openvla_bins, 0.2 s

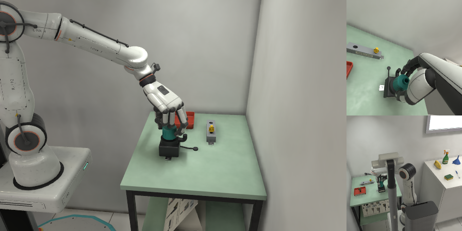R -15 49 1042, 0 88 48, 84 26 -47, 61, tips 21 25 177, 34 107 178, 9 108 177, -14 57 94, -30 55 85. Camera 1465, -1 -88 -47

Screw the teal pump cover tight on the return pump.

127 127 128 127 77 99 114 128 128 128 128 128 128 128 128 128 128 128 128 128 128 128
